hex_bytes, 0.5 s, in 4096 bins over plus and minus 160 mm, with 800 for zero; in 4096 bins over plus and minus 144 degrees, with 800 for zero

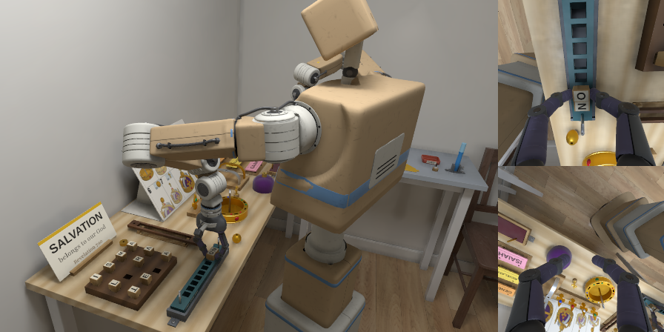R 214 506 1265, 0 100 0, 16 0 -99, 34, tips 0 -26 146, 0 25 147. L -86 674 812, 0 100 0, -94 0 33, 20, tips 0 19 145, 0 -18 146. Base. Camera 725, 2 42 91, 100 -4 0

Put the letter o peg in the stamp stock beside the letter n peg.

800800800800800800BB68008008008008008008128116E3800800800BF48008A982080072182C800800800
